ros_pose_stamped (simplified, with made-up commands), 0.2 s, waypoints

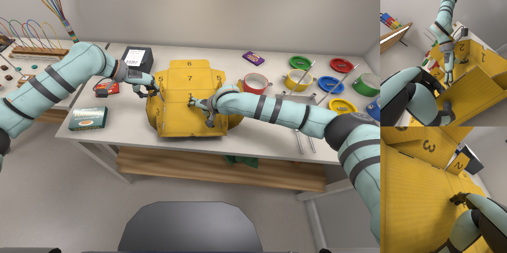R 512 -42 -2, 1 1 -100, 76 65 1, 81, tips 13 -29 91, 17 107 92, 3 110 90. L 508 132 124, 4 -17 -98, -21 96 -17, 2, tips 13 -25 92, 17 -40 91, 5 -39 53. Base. Head 0 52. Camera 119 0 551, 53 0 -85, 0 -100 0
right_pose: {position: {x: 0.5120, y: -0.0417, z: -0.0017}, orientation: {x: 0.415, y: 0.910, z: 0.004, w: 0.001}}
right_gripper: {position: 0.0806}
right_thumb: {thumb_x: 0.0125, thumb_y: -0.0289, thumb_z: 0.0907}
right_index: {index_x: 0.0171, index_y: 0.1070, index_z: 0.0920}
right_middle: {middle_x: 0.0031, middle_y: 0.1103, middle_z: 0.0900}
left_pose: {position: {x: 0.5083, y: 0.1316, z: 0.1242}, orientation: {x: -0.106, y: 0.991, z: -0.086, w: 0.012}}
left_gripper: {position: 0.0015}
left_thumb: {thumb_x: 0.0128, thumb_y: -0.0249, thumb_z: 0.0916}
left_index: {index_x: 0.0168, index_y: -0.0395, index_z: 0.0909}
left_middle: {middle_x: 0.0052, middle_y: -0.0386, middle_z: 0.0530}
base: {forward: 0.0000, left: 0.0000, turn_left: 0.000}
head: {pan: 0.001, tilt: 0.906}

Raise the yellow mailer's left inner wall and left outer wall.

right_pose: {position: {x: 0.5118, y: -0.0430, z: -0.0137}, orientation: {x: 0.415, y: 0.910, z: -0.006, w: -0.003}}
right_thumb: {thumb_x: 0.0125, thumb_y: -0.0156, thumb_z: 0.0996}
right_index: {index_x: 0.0170, index_y: 0.0987, index_z: 0.0968}
right_middle: {middle_x: 0.0032, middle_y: 0.1052, middle_z: 0.0933}
left_pose: {position: {x: 0.5104, y: 0.1326, z: 0.1228}, orientation: {x: -0.107, y: 0.991, z: -0.083, w: 0.011}}
left_gripper: {position: 0.0077}
left_thumb: {thumb_x: 0.0128, thumb_y: -0.0200, thumb_z: 0.0916}
left_index: {index_x: 0.0158, index_y: -0.0455, index_z: 0.0919}
left_middle: {middle_x: 0.0051, middle_y: -0.0395, middle_z: 0.0542}
base: {forward: 0.0000, left: -0.0002, turn_left: -0.001}
head: {pan: -0.008, tilt: 0.908}
